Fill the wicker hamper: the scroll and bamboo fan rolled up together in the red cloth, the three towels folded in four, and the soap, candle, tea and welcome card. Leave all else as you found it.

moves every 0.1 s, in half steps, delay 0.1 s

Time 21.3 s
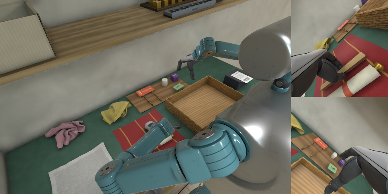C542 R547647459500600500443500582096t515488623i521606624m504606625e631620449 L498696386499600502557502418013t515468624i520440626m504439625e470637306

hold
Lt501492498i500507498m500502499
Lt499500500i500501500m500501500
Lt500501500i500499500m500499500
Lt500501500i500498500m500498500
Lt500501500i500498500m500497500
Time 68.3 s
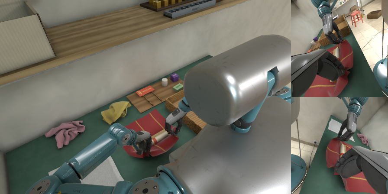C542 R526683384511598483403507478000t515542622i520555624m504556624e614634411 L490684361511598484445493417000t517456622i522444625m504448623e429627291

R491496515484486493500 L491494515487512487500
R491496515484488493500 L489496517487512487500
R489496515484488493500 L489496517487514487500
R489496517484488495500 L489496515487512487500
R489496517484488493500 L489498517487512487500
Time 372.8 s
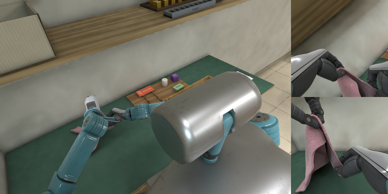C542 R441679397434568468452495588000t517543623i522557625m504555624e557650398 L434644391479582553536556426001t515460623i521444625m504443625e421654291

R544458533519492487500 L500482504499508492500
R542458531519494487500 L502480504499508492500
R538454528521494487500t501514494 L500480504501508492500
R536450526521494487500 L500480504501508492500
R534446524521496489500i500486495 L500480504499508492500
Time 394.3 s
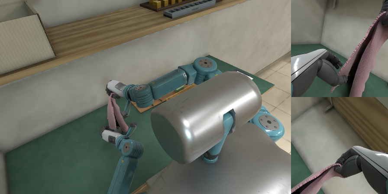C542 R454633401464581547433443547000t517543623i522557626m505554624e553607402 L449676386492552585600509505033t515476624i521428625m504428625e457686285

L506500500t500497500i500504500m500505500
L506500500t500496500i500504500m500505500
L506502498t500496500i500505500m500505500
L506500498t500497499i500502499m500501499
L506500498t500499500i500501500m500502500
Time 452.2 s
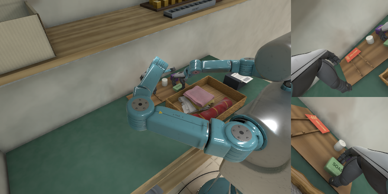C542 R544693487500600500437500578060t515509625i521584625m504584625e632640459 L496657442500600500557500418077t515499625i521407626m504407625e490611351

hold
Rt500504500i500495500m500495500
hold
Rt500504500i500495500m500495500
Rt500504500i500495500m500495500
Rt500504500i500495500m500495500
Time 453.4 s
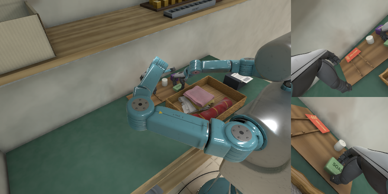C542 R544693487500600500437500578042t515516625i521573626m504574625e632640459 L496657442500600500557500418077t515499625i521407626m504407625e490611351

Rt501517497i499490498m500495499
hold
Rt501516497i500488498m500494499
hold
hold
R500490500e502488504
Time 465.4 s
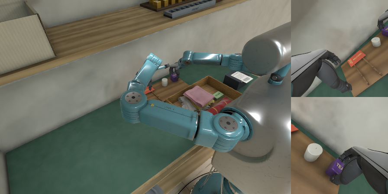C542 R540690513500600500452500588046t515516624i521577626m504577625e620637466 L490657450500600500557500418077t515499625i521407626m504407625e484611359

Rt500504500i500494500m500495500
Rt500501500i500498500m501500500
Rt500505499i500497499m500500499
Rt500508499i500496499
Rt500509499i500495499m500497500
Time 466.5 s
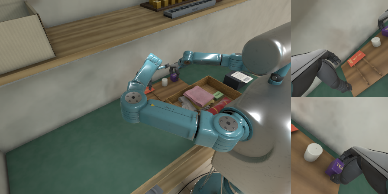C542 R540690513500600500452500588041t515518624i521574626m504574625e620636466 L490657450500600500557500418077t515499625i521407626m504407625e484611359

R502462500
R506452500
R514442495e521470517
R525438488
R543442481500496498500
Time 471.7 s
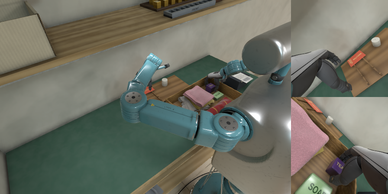C542 R597691480500600500441500581053t516512625i521581626m504581625e685637467 L490657450500600500557500418077t515499625i521407626m504407625e484611359

hold
hold
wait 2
R500488500
R500476500t500499500i500501500
R500458500
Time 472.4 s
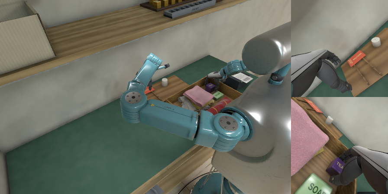C542 R597689480500600500441500581054t515513625i521581626m504581625e685636467 L490657450500600500557500418077t515499625i521407626m504407625e484611359

R498446500t500498500i500502500m500502500
R486430507e485468515
R475424512t500498500
R459436521500498498500
R448454525i500501500m500501500
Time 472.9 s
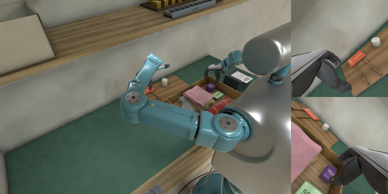C542 R593673482500600500441500581057t515511625i521583626m504583625e679630471 L490657450500600500557500418077t515499625i521407626m504407625e484612359

R435472524500496500500
R427484523
R419492521502496500500
R413494520502494500500
R409496520500494502500
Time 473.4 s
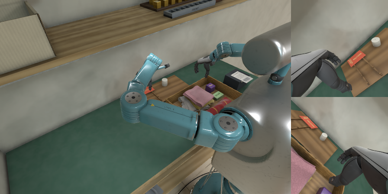C542 R574667488501600500438501579059t515510625i521584626m504584625e659630475 L490657450500600500557500418077t515499625i521407626m504407625e484612359

R407496520500496502500
R409496520502496502500e414492496
R411498520502496500500e417488491
R409502520502496502500
R405506522500496502500
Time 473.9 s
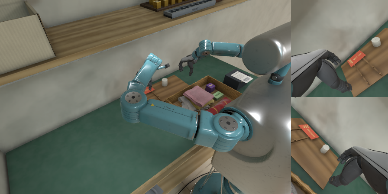C542 R550666493501600499435501576059t515510625i521584626m504584625e636628474 L490657450500600500557500418077t515499625i521407626m504407625e484611359

R405510524500496502500
R409512522502496502500
R421516519
R435522518
R453534515
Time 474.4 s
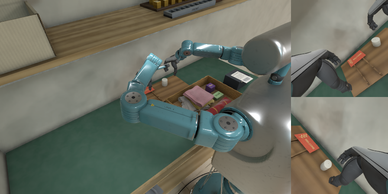C542 R529669498501600499433501574059t515510625i521584626m504584625e617627466 L490657450500600500557500418077t515499625i521407626m504407625e484611359

R471544512
R484544507
R492534505
R496520502
hold
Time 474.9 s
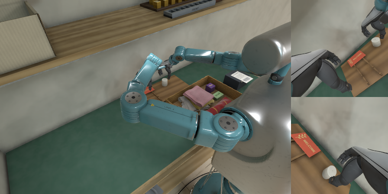C542 R521679500500600500433500574059t515510625i521584626m504584625e606630458 L490657450500600500557500418077t515499625i521407626m504407625e484611359

hold
hold
R502504502
R500510500i500501500
R500516500i500500499
R500522500t500501500i500499500m500499500
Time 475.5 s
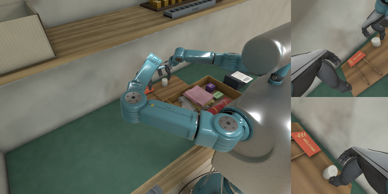C542 R521681500500600500433500574059t515510625i521584626m504584625e606631458 L490657450500600500557500418077t515499625i521407626m504407625e484611359

R500526502t500504500
R500528500t500501500i500499500m500498500
R500526500t500503500i500497500e498504496
R500524500t500499500i500499500e498502496
R500518500e496502496
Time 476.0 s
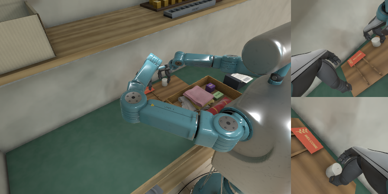C542 R521688500500600500433500574054t515512625i521582626m504582625e605633456 L490657450500600500557500418077t515499625i521407626m504407625e484611359

R500514500t500499500
hold
R500502500
hold
hold
Rt500502500i500497500m500497500
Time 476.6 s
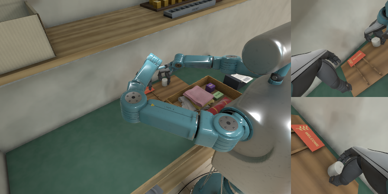C542 R521690500500600500433500574055t515512625i521582626m504582625e605634456 L490657450500600500557500418077t515499625i521407626m504407625e484611359

Rt500504500i500495500m500495500
Rt500505500
Rt500504500i500495500m500495500
Rt500504500i500494500m500495500
Rt500504500i500494500m500495500
Rt500504500i500494500m500495500
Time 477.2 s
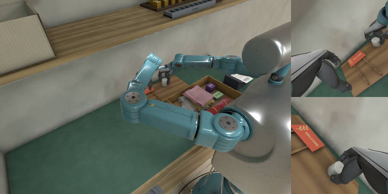C542 R521690500500600500433500574041t516517625i521573626m504574625e605634456 L490657450500600500557500418077t515499625i521407626m504407625e484611359

Rt499505500i500494500m500495500
Rt499500500i500498500m500495500
Rm500495500
Rt500503499i500497499m501500500
Rt501508499i500495499
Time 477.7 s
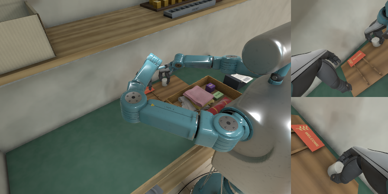C542 R521690500500600500433500574036t515518625i521570626m504568625e605634456 L490657450500600500557500418077t515499625i521407626m504407625e484611359

Rt501513498i499493498m500499499
Rt501514498i499491498m500497499
hold
Rt501512498
hold
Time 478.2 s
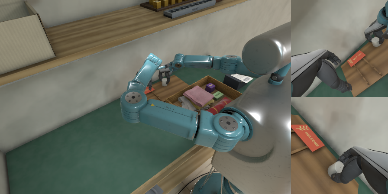C542 R521690500500600500433500574034t515520625i521569626m504569625e605634456 L490657450500600500557500418077t515499625i521407626m504407625e484611359

hold
R500490500
R500478500
R502462500
R506450500
R518442497
R532442494
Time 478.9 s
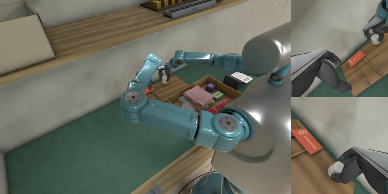C542 R521683500500600500433500574034t515520625i521569626m504569625e607631458 L490657450500600500557500418077t515499625i521407626m504407625e484611359

R550444491
R565452486498502498500
R573464483
R573478483500502500500e578492535
R573488483500504500500
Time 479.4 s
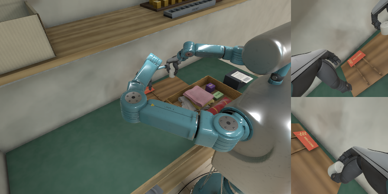C542 R535670497500600500433500575034t515520625i521569626m504569625e624628469 L490657450500600500557500418077t515499625i521407626m504407625e484611359

R575490483
R577492481498504498500
R577496479
R575498475498504500500
R574498471498504500500
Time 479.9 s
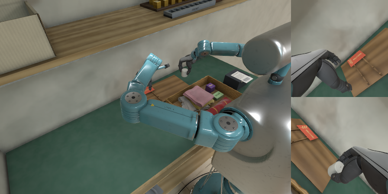C542 R557667492500600500436500577034t515520625i521569626m504569625e648628476 L490657450500600500557500418077t515499625i521407626m504407625e484611359

R572500467498504498500e564496502
R570502461500504498500e560494498
R569504453500506498500e560498496
R569506447498506500500
R563510450
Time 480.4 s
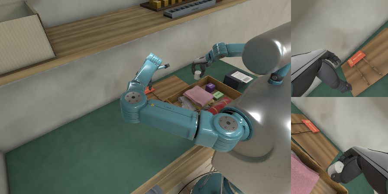C542 R576667482500600501439499580034t515520625i521569626m504569625e665628475 L490657450500600500557500418077t515499625i521407626m504407625e484611359

R553514454498504498500
R538530463
R524548474
R513558485
R507556491
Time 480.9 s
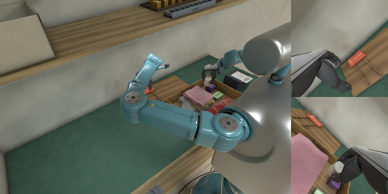C542 R587675472500600500441500581034t515520625i521569626m504569625e673632473 L490657450500600500557500418077t515499625i521407626m504407625e484611359

R502542498
R500528500
R500514500e500500500
hold
hold
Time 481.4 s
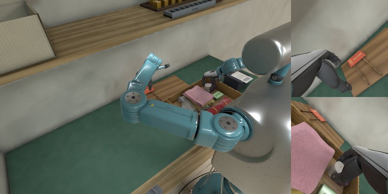C542 R588683472500600500441500581034t515520625i521569626m504569625e673635472 L490657450500600500557500418077t515499625i521407626m504407625e484611359

hold
R500502500
R498506500
R498514500
R500518502
R500520502
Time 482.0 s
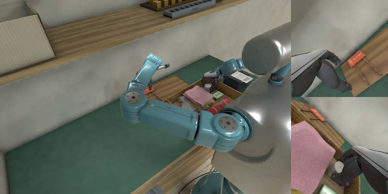C542 R587685472500600499441501581034t515520625i521569626m504569625e673636472 L490657450500600500557500418077t515499625i521407626m504407625e484611359

R500518500t502512498m499496499
R498518500
R498518500
R500516500
R500510500
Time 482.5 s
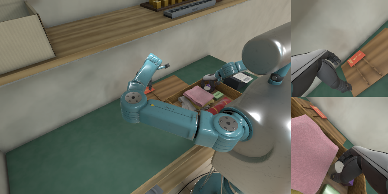C542 R587690472500600499441501581033t516520625i521569626m503568625e673638471 L490657450500600500557500418077t515499625i521407626m504407625e484611359

hold
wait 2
Rt500506499i500496499m500499499
Rt499500500i500499500m500499500
Rt500499500i500501500m500501500
Rt500499500i500502500m500502500
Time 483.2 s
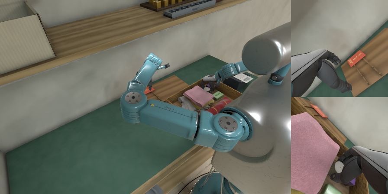C542 R587691472500600500441501581035t515519625i521569626m503568625e673639471 L490657450500600500557500418077t515499625i521407626m504407625e484611359

Rt500498500i500503500m500503500
Rt500498500i500503500m500503500
Rt500495500i500507500m500507500
Rt500498500i500505500m501506500
Rt500500499
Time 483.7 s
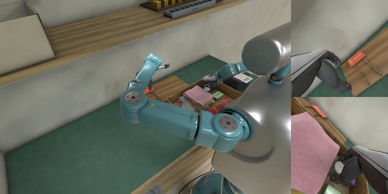C542 R587691472500600500441501581045t515515625i521576626m503574625e673639471 L490657450500600500557500418077t515499625i521407626m504407625e484611359

hold
Rt500501500
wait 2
R500494500 L498504506
R500484500 L499508512t500499500i500501500m500501500
R500474502 L497516522500502500500t500496500m500502500
R500464502 L496522528t500499500i500500499
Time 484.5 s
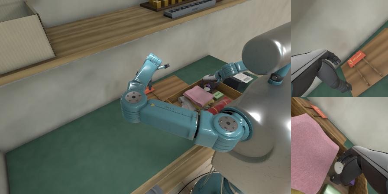C542 R587689472500600500441500581046t515516625i521577626m504577625e673637472 L490658452500600500557500418076t515499625i521408626m504407625e484612361

R500456500 L494528536t500498500i500501500
R500452498 L495532542500502500500t500492500i500505500m500504500
R500452500e496472506 L495534544t500498500i500502500m500501500
R500454502t500498500i500502500m500502500 L497534546t500493500i500506500m500503500
R500458504 L497536548t500503500i500499500m500499500
